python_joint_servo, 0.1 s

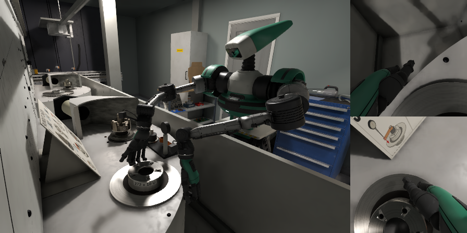R joints 77 28 -81 72 74 -67 132, 615 -49 1007, 19 76 -63, 23 -65 -72, 0, tips 65 95 80, 23 80 105, 5 88 112, -13 78 106, -32 68 91. L joints 89 24 -109 82 -105 79 -1, 543 103 936, 39 -31 -87, 29 -85 43, 0, tips 64 -96 80, 23 -81 105, 4 -84 111, -14 -79 106, -31 -68 91. Torso joints 358. Base. Camera 889 532 1415, -58 -75 -31, -80 61 2
right.servo_j([1.345, 0.485, -1.412, 1.265, 1.287, -1.176, 2.311])
right.gripper.move(0.000)
right.move_thumb(0.065, 0.095, 0.080)
right.move_index(0.023, 0.080, 0.105)
right.move_middle(0.005, 0.088, 0.112)
right.move_ring(-0.013, 0.078, 0.106)
right.move_little(-0.032, 0.068, 0.091)
left.servo_j([1.552, 0.426, -1.896, 1.428, -1.825, 1.386, -0.020])
left.gripper.move(0.000)
left.move_thumb(0.064, -0.096, 0.080)
left.move_index(0.023, -0.081, 0.105)
left.move_middle(0.004, -0.084, 0.111)
left.move_ring(-0.014, -0.079, 0.106)
left.move_little(-0.031, -0.068, 0.091)
torso.move(0.358)
base.move(0.000, 0.000, 0.000)

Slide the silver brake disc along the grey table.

right.servo_j([1.344, 0.414, -1.410, 1.231, 1.274, -1.168, 2.346])
right.move_thumb(0.065, 0.095, 0.079)
right.move_index(0.023, 0.081, 0.106)
right.move_middle(0.005, 0.076, 0.112)
right.move_ring(-0.013, 0.077, 0.106)
left.servo_j([1.552, 0.432, -1.896, 1.431, -1.825, 1.383, -0.023])
left.move_ring(-0.014, -0.078, 0.106)
left.move_little(-0.032, -0.068, 0.091)
